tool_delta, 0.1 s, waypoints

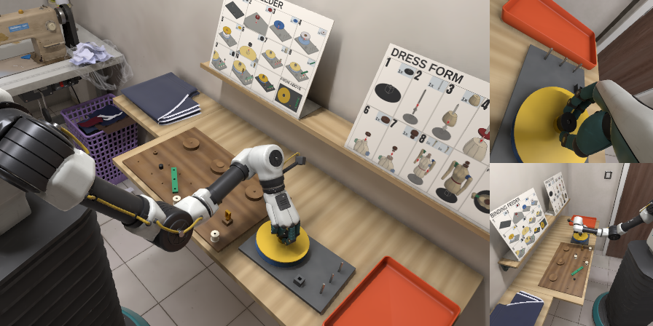R 171 846 680, 0 100 0, 49 0 -87, 25, tips 14 27 124, 24 67 125, 6 66 125, -10 43 56, -22 42 51. Base. Camera 919, 5 66 75, 100 -8 0

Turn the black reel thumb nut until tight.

R502499500500499455518t501491500i500509500m500510500r500498502l501499501 B500500500
